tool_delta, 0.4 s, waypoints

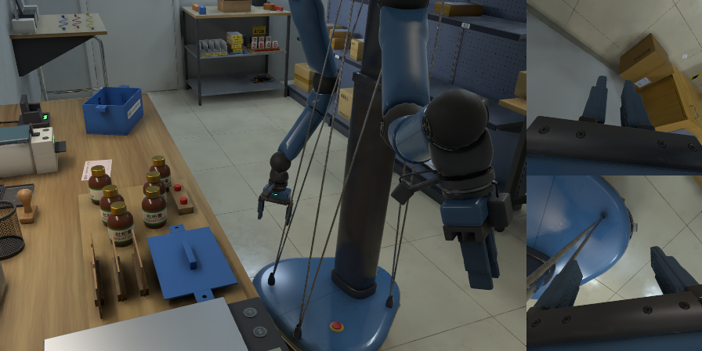R 60 937 1507, -8 99 -8, -95 -5 31, 94. L 315 414 531, 29 93 -23, 61 0 79, 22. Base. Camera 1465, 1 45 89, 100 -2 0

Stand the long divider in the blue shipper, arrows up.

R500502502501500500500 L504498497500499500500 B541449391
